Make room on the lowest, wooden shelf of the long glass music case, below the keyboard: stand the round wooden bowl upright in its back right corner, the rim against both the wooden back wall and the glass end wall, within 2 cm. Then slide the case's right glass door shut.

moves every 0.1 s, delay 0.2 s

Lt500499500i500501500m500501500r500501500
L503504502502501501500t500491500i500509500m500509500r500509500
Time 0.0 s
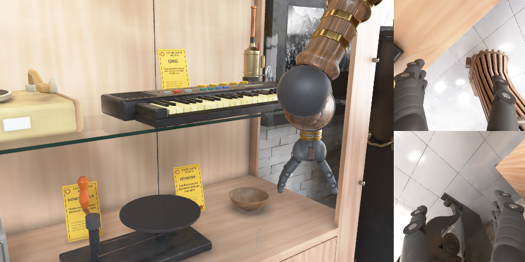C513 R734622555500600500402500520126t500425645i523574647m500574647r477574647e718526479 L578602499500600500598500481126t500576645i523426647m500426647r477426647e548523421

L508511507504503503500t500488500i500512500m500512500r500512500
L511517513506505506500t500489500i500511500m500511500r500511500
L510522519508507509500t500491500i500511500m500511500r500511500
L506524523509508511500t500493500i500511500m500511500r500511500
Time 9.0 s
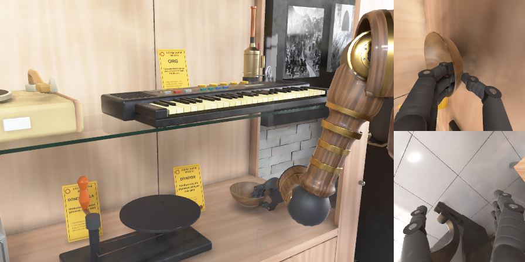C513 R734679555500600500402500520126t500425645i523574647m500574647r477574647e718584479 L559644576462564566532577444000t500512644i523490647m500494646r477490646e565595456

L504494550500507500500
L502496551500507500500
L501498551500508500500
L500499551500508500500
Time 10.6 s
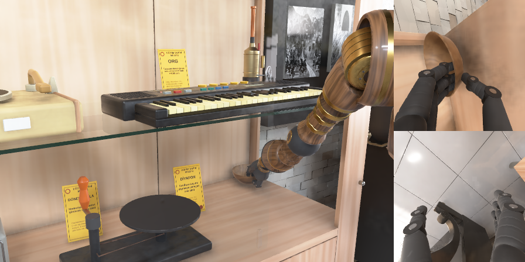C513 R734680555500600500402500520126t500425645i523574647m500574647r477574647e718584479 L561648636485566574514575435000t500512644i523490647m500494646r477491646e579571517

Lt500485493i500510496m500507497r500509496
Lt500495498i500504499m500502499r500503499
Lt500501500i500499500m500499500r500499500
Lt500502500i500498500m500498500r500498500
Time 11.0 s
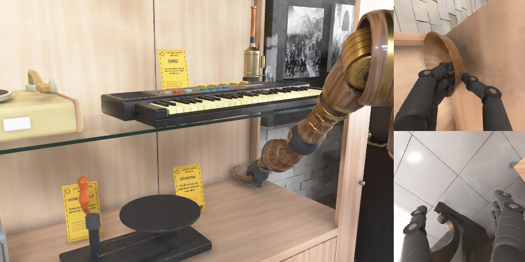C513 R734679555500600500402500520126t500425645i523574647m500574647r477574647e718584479 L561648636485566573514575435001t500512644i523489647m500494646r477490647e579571517

Lt500503500i500497500m500497500r500497500
Lt500504500i500496500m500496500r500496500
Lt500509500i500492499m500489500r500491500
Lt500509500
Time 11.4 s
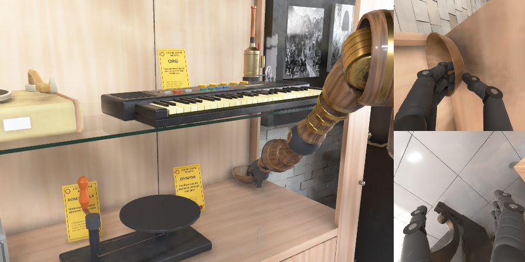C513 R734679555500600500402500520126t500425645i523574647m500574647r477574647e718584479 L561648636485566573514575435006t500515645i523487647m500491646r477488647e579571517

Lt500505501m500492501r500495500
Lt500501500i500498500
L500499499m500498500
L500494497m500499500
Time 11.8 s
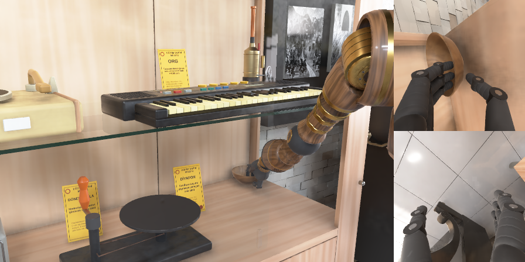C513 R734679555500600500402500520126t500425645i523574647m500574647r477574647e718584479 L561648636485566573514575435024t500523645i523480646m500481647r477480647e579571517

L500489493
L502482490
L503479486500501501500
L505486475498502504500
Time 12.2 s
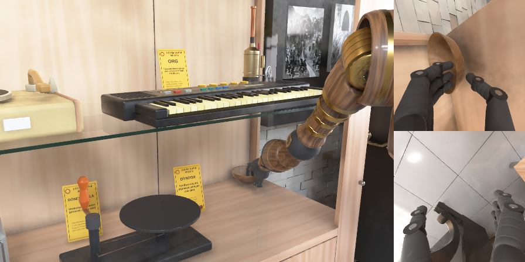C513 R734679555500600500402500520126t500425645i523574647m500574647r477574647e718584479 L562644633484566573514575435025t500522645i523479646m500480647r477480647e576578509

L506496464496504507500
L507502456495505509500
L507505452495505510500
L506507450495505510500
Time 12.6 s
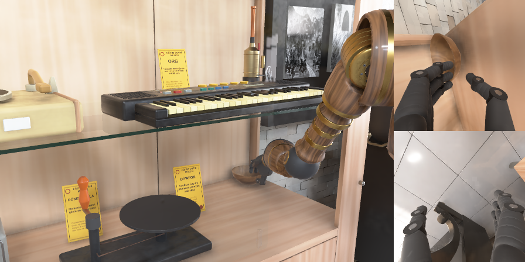C513 R734680555500600500402500520126t500425645i523574647m500574647r477574647e718584479 L564640621483568571505573432025t500522645i523479646m500480647r477480647e571587493

L506507450494506510500
L506507450494506510500
L505506450494505510500
L505505449494504509500
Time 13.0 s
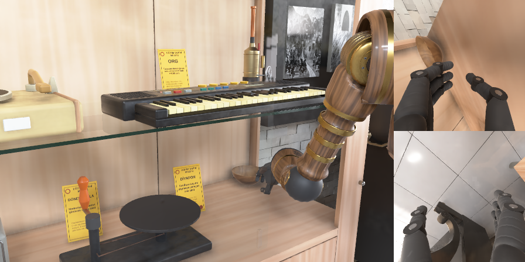C513 R734679555500600500402500520126t500425645i523574647m500574647r477574647e718584480 L567643599478571567488566426025t500522645i523479646m500480647r477480647e568593473

L505504449494505509500
L504504449494505509500
L504504450494505509500
L504503450494505509500
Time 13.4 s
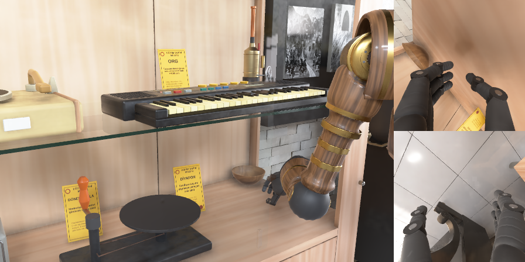C513 R734679555500600500402500520126t500425645i523574647m500574647r477574647e718584479 L569645576472573562473556422025t500522645i523479646m500480647r477480647e567595453

L504503450494504508500
L503502450494504508500
L502502449494505508500
L501502449493505508500
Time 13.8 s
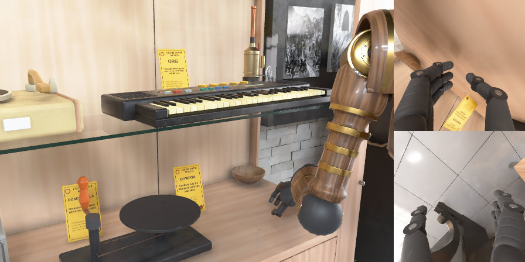C513 R734679555500600500402500520126t500425645i523574647m500574647r477574647e718584479 L571646550467575557460543419025t500522645i523479646m500480647r477480647e569593434

L499501450493504509500
L497500450493504509500
L495499450493504509500
L491499450492505509500
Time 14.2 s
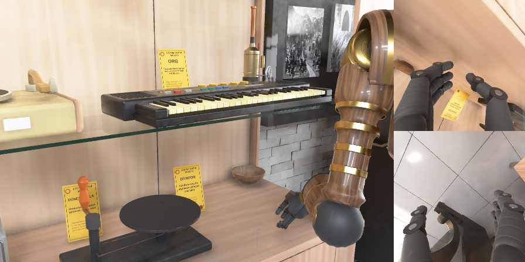C513 R734679555500600500402500520126t500425645i523574647m500574647r477574647e718584479 L570647530462576552450531419025t500522645i523479646m500480647r477480647e572588415

L488498451492505509500
L485498455493504509500
L484498459493504509500
L483498465494504508500
